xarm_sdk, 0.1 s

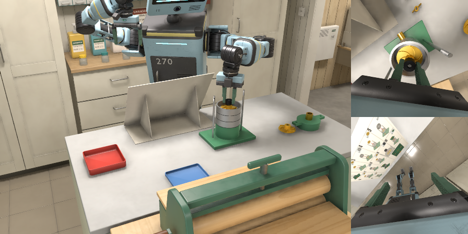R 402 -160 398, 0 0 -100, 0 -100 0, 110. L 555 332 190, 1 0 -100, 20 98 0, 29. Base. Camera 1927 348 794, -88 -16 -45, -18 98 -2
right.set_servo_cartesian([402.3, -160.0, 397.8, -179.8, 0.0, -0.1])
right.set_gripper_position(850)
left.set_servo_cartesian([555.3, 332.4, 190.3, -180.0, 0.5, 168.7])
left.set_gripper_position(224)
base.move(0.0, 0.0, 0.0)

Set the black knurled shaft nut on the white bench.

right.set_servo_cartesian([402.3, -160.0, 397.6, -179.8, 0.0, -0.1])
left.set_servo_cartesian([555.2, 332.8, 190.3, -179.3, 0.2, 194.7])
left.set_gripper_position(0)
base.move(0.1, -0.1, 0.0)
